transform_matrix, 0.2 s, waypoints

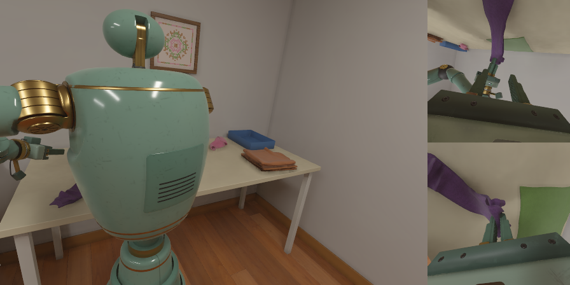R 501 -4 165, 22 1 -98, 97 -7 22, 8. L 397 171 206, 51 -79 -34, 84 54 1, 45. Base. Camera -566 320 564, 64 -70 -31, -71 -70 11
right matrix: 0.071 0.973 0.217 0.501 0.997 -0.075 0.008 -0.004 0.024 0.216 -0.976 0.165; gripper: 0.008
left matrix: -0.178 0.839 0.514 0.397 0.291 0.544 -0.787 0.171 -0.940 0.009 -0.341 0.206; gripper: 0.045
base: 0.000 0.000 0.000

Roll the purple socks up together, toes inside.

right matrix: 0.063 0.973 0.223 0.496 0.998 -0.067 0.008 0.003 0.022 0.222 -0.975 0.191; gripper: 0.004
left matrix: -0.172 0.845 0.506 0.397 0.295 0.534 -0.792 0.171 -0.940 0.013 -0.341 0.207
base: 0.000 0.000 -0.001
